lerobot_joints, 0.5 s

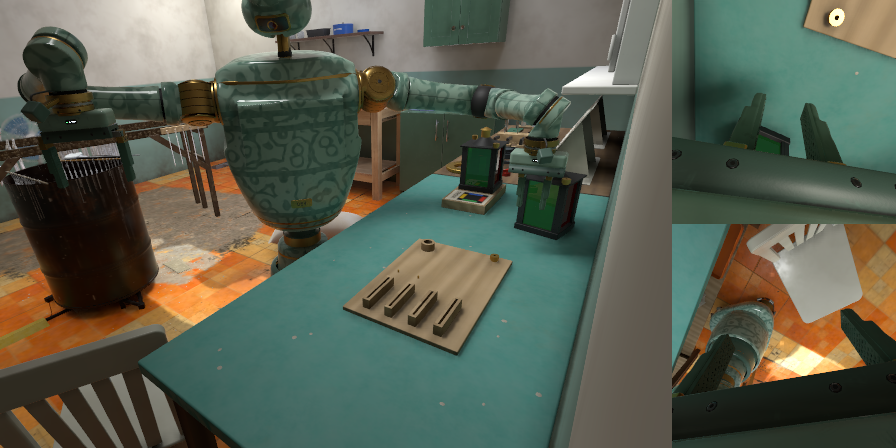R joints 119 77 -91 112 152 -134 87, 403 -395 293, 0 0 -100, 0 -100 0, 110. L joints 36 79 -26 96 118 -113 4, 418 523 135, 0 0 -100, -69 -73 0, 37. Torso joints 304. Base. Camera 1161 -58 477, -90 14 -41, 17 98 -6
{"right_j1.pos": 119.4, "right_j2.pos": 76.8, "right_j3.pos": -91.4, "right_j4.pos": 112.4, "right_j5.pos": 151.6, "right_j6.pos": -134.0, "right_j7.pos": 86.9, "right_grip.pos": 100, "left_j1.pos": 36.2, "left_j2.pos": 79.4, "left_j3.pos": -26.1, "left_j4.pos": 95.6, "left_j5.pos": 118.3, "left_j6.pos": -113.4, "left_j7.pos": 4.0, "left_grip.pos": 34, "t1.pos": 304.2, "forward.pos": 0.0, "left.pos": 0.0, "turn_left.pos": 0.0}

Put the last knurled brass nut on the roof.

{"right_j1.pos": 119.4, "right_j2.pos": 76.9, "right_j3.pos": -91.4, "right_j4.pos": 112.5, "right_j5.pos": 151.6, "right_j6.pos": -134.0, "right_j7.pos": 86.9, "right_grip.pos": 100, "left_j1.pos": 41.7, "left_j2.pos": 65.6, "left_j3.pos": -34.9, "left_j4.pos": 98.9, "left_j5.pos": 108.3, "left_j6.pos": -114.4, "left_j7.pos": 33.1, "left_grip.pos": 34, "t1.pos": 304.3, "forward.pos": 0.0, "left.pos": 0.0, "turn_left.pos": 0.0}
